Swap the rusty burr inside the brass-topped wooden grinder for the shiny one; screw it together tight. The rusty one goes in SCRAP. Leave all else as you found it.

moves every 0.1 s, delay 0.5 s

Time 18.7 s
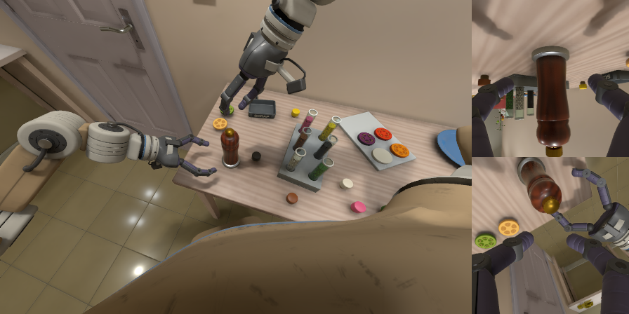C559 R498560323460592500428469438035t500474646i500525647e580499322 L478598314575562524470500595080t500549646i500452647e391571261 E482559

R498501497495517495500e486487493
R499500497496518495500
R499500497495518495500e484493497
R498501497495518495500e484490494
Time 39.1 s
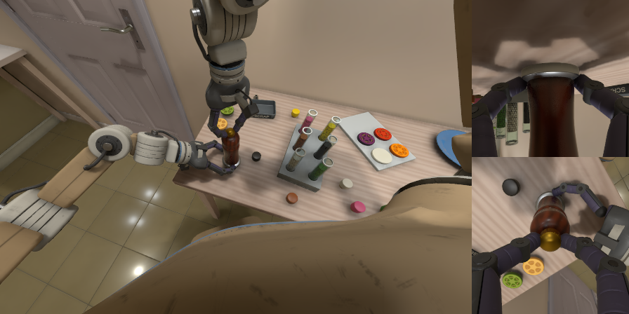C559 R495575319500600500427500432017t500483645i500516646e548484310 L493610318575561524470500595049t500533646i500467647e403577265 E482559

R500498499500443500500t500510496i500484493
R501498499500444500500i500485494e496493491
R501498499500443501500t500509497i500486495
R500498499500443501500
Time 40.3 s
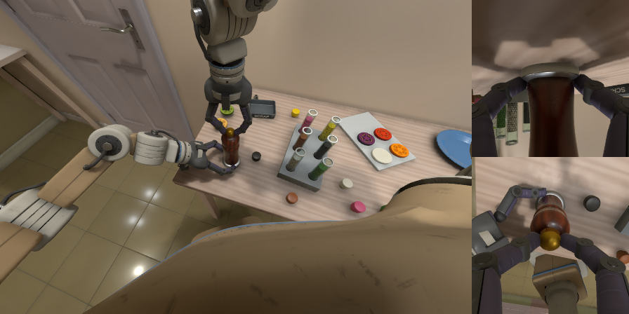C559 R495575319500600499600500500018t500482646i500516646e545477302 L493610319575561524470500595049t500533646i500467647e403577265 E482559

R501499499500443500500t500505498i500491497
R501499499500444500500t500506498i500489496
R501498499500447500500t500507498
R501497499500466500500i500488496
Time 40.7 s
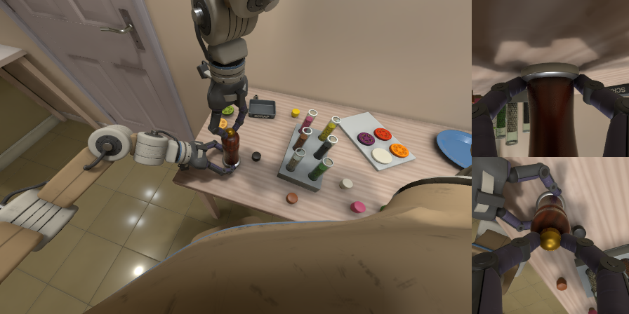C559 R495575319500600500559500581018t500483646i500517647e545477301 L493610318575561524470500595049t500533646i500467647e403577265 E482559

R501496499500487500500
hold
Rt500505498i500490496
Rt500504498i500492497
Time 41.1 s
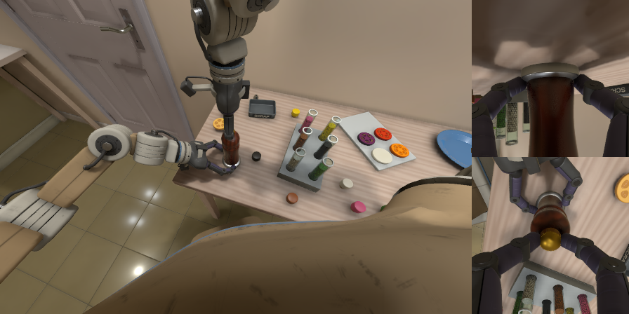C559 R495575319500600500480500598018t500482646i500517647e544476300 L493610318575561524470500595049t500533646i500467647e403577265 E482559

Rt500503499i500494498
R501498499500501501500t500502499i500496498
R501499499500504501500t500501500i500498500
R501500499500511500500t500499500i500501500
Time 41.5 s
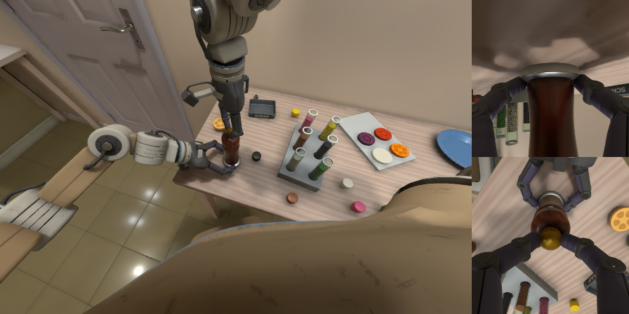C559 R495574319500600500460500592018t500482646i500517647e544475299 L493610318575561524470500595049t500533646i500467647e403577265 E482559

R501500499500528499500t500497500i500503500
R501500499500546500500t500495500i500505500
R501499499500555500500
R501499499500558500500t500498500
R500499499500555500500
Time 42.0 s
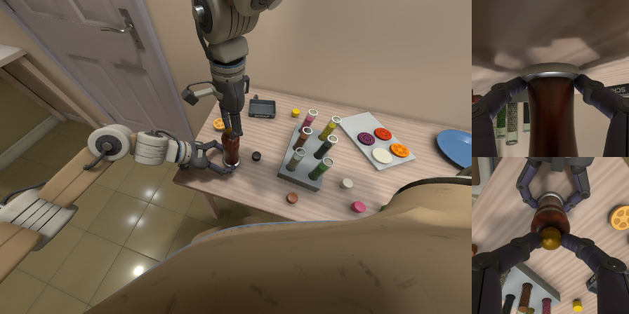C559 R495574319500600500467500594020t500481646i500518647e545475300 L493610319575561524470500595049t500533646i500467647e403577265 E482559

R500499499500557500500i500500499e501507508
R501499499500556500500
R501499499500557500500
R501499500500557500500
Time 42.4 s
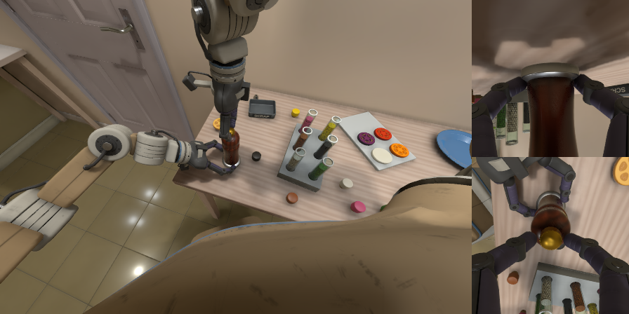C559 R495574319500600500530500595029t500477646i500523647e546477303 L493610319575561524470500595049t500533646i500467647e403577265 E482559

R501499499500556500500
R501499499500556499500
R500499499500557499500e499507506
R500499499500556500500
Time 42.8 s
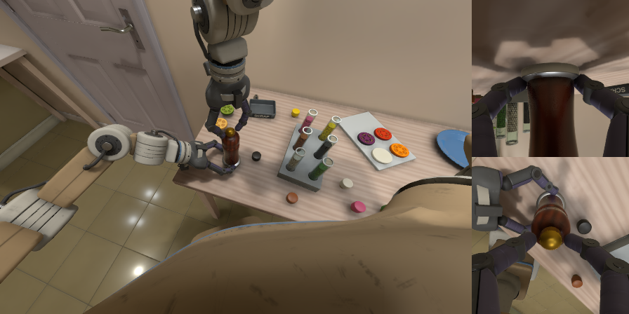C559 R495574319500600500591500541029t500477646i500523646e547480307 L493610319575561524470500595049t500533646i500467647e403577265 E482559

R501499499500557500500
R501499499500557500500
R500499499500556500500e499507506
R501499499500556500500
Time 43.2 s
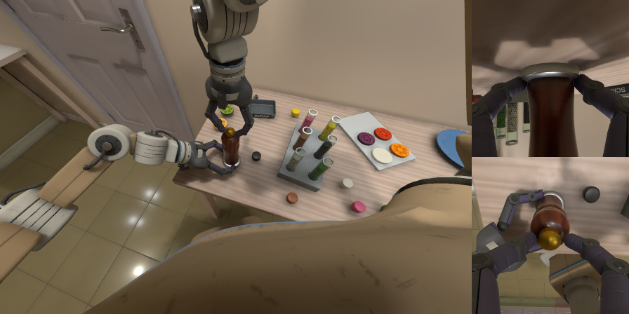C559 R495574319500600500587500451029t500477646i500523646e548485311 L493610319575561524470500595049t500533646i500467647e403577265 E482559

R501499499500557500500
R501499499500557500500e498503501
R501500499499557500500
R501499498500556500500e498500499
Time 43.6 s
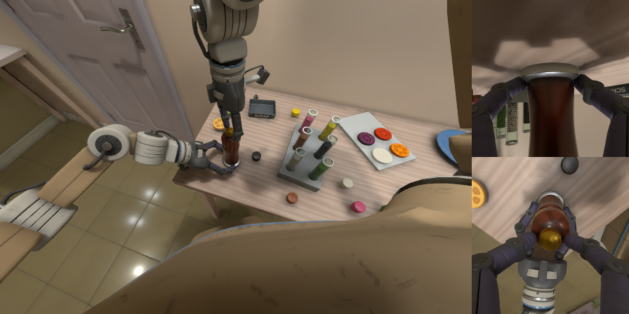C559 R495574319500600500522500402029t500477646i500523646e548488314 L493610319575561524470500595049t500533646i500467647e403577265 E482559

R501499499500556500500e498498498
R500499499500557500500e498498498
R501499499499557500500e499500500
R501499499500556500500
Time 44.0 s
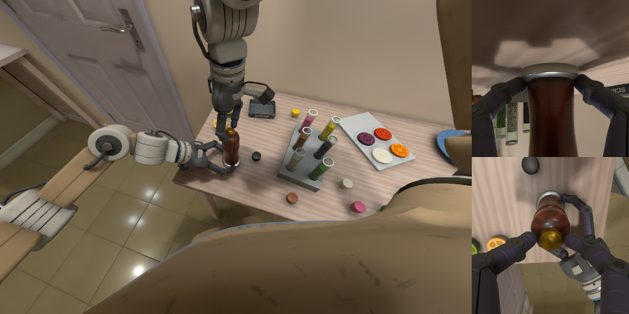C559 R495574319500600500442500419029t500477646i500523646e549490316 L493610319575561524470500595049t500533646i500467647e403577265 E482559

R501499499500556500500e499500500
R501499499500558500500
R501498499500552500500
R500499499500534500500
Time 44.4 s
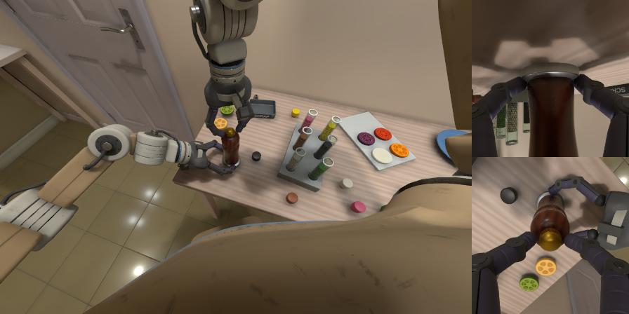C559 R495575319500600500401500489029t500477646i500523646e548489315 L493610319575561524470500595049t500533646i500467647e403577265 E482559

hold
R501499499500502500500
hold
R501499499500499500500t500505500i500496500
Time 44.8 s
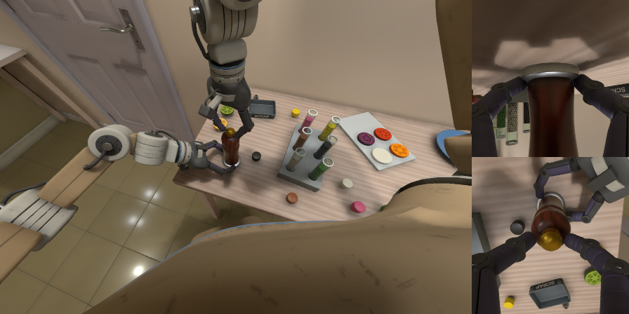C559 R495575319500600500424500565029t500477646i500523646e548491316 L493610319575561524470500595049t500533646i500467647e403577265 E482559

R500499499500496500500
R500499499500489500500t500505500i500496500
R501499499500471500500t500502499i500497499e500494496
R501499499500454501500t500511496i500485495
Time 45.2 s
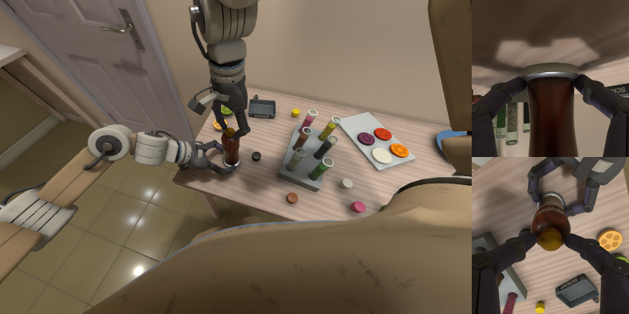C559 R495575319500600500431500573029t500477646i500523646e548492317 L493610319575561524470500595049t500533646i500467647e403577265 E482559

R501499499500446501500t500518492i500474488
R501499499500443500500t500519491i500473487e499491492
R501498499501444500500t500518492i500474488
R500498499501443500500t500516493i500476489
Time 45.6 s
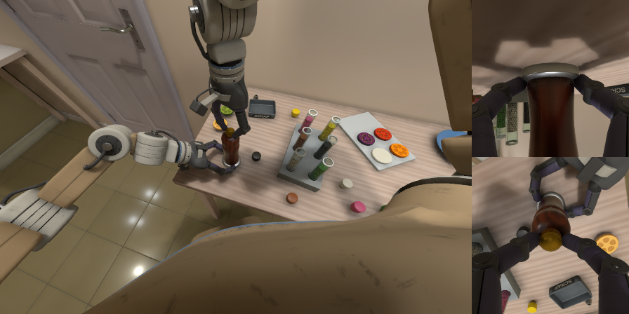C559 R495575319500600500422500563022t500481646i500519646e548491316 L493610319575561524470500595049t500533646i500467647e403577265 E482559

R500498499500444500500t500516494i500477490
R500498499500443500500t500515494i500478491e498491492
R501498499500443500500i500479491
R501498499500443500500t500515494i500480492
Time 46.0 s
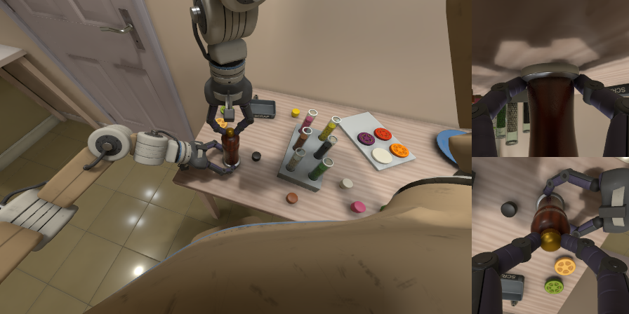C559 R495574319500600500402500478016t500484645i500517645e548486313 L493610319575561524470500595049t500533646i500467647e403577265 E482559

R500499499500443500500t500514495i500481493
R500498499500443500500t500513495i500482493e497492490
R501498499500443500500t500512495i500483493
R500499499500443501500t500511496i500485494
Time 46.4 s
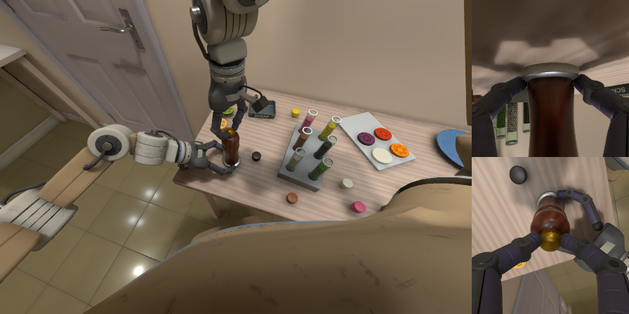C559 R495575319500600500450500413017t500483645i500516646e548483310 L493610319575561524470500595049t500533646i500467647e403577265 E482559

R500499499500443501500t500510496i500486494
R501498498500444500500i500487495e495492489
R501498498501443500500e496494492
R500499498500444500500i500488495
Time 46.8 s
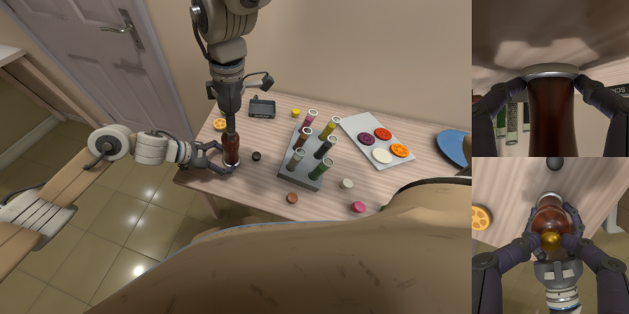C559 R495574319500600500531500405017t500483646i500517646e547480306 L493610319575561524470500595049t500533646i500467647e403577265 E482559

R501499499500443500500e499501500
R501498499500443501500
R501498499500444501500i500486494e501502503
R501499499500444500500t500511496i500485494
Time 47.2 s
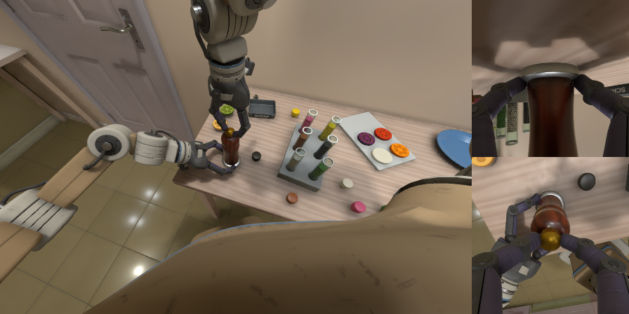C559 R495574319500600500591500459017t500483646i500517646e545477302 L493610318575561524470500595049t500533646i500467647e403577265 E482559

R501499499500443500500e499502502
R501498498500443500500i500484494e500501501
R501498499500444500500e500502502
R501499499500444500500
